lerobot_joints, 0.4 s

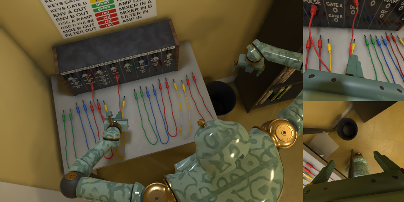R joints 108 77 -118 106 -118 86 -135, 414 -434 924, 0 -1 -100, -66 -75 1, 110. L joints 93 57 -126 109 8 -25 -85, 531 225 877, 65 -41 -64, -52 -85 2, 0. Torso joints 337. Base. Camera 20 225 2227, 34 -12 -93, -46 -89 -6
{"right_j1.pos": 107.5, "right_j2.pos": 76.9, "right_j3.pos": -118.0, "right_j4.pos": 105.9, "right_j5.pos": -118.0, "right_j6.pos": 86.4, "right_j7.pos": -134.8, "right_grip.pos": 100, "left_j1.pos": 92.7, "left_j2.pos": 56.8, "left_j3.pos": -125.6, "left_j4.pos": 108.8, "left_j5.pos": 7.9, "left_j6.pos": -24.5, "left_j7.pos": -85.3, "left_grip.pos": 0, "t1.pos": 337.4, "forward.pos": 0.0, "left.pos": 0.0, "turn_left.pos": 0.0}

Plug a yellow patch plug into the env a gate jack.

{"right_j1.pos": 107.5, "right_j2.pos": 76.9, "right_j3.pos": -118.0, "right_j4.pos": 105.9, "right_j5.pos": -118.0, "right_j6.pos": 86.4, "right_j7.pos": -134.8, "right_grip.pos": 100, "left_j1.pos": 87.2, "left_j2.pos": 47.6, "left_j3.pos": -121.8, "left_j4.pos": 98.6, "left_j5.pos": 7.1, "left_j6.pos": -23.9, "left_j7.pos": -82.5, "left_grip.pos": 0, "t1.pos": 337.4, "forward.pos": 0.1, "left.pos": 0.0, "turn_left.pos": 0.0}
